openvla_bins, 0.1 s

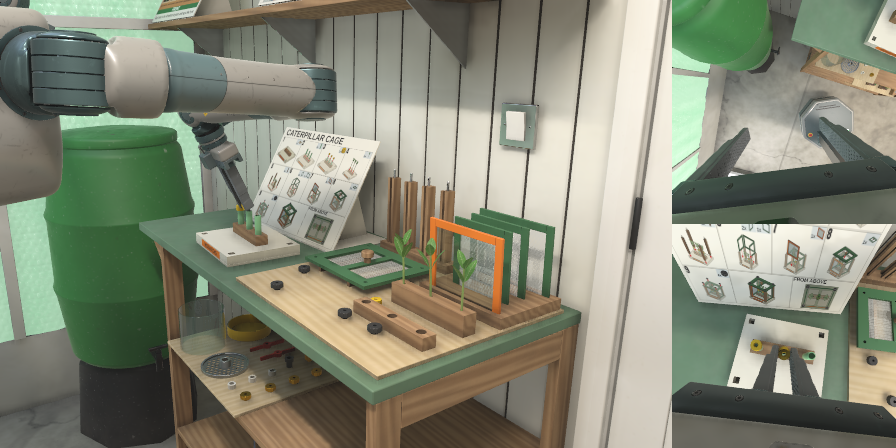R -224 -52 1460, 35 81 47, 55 22 -80, 21. L -772 -282 1471, 0 96 26, 86 14 -50, 128. Base. Camera 456, 0 -96 -26

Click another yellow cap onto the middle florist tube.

128 129 129 128 128 128 22 128 128 128 128 128 128 255 128 128 128
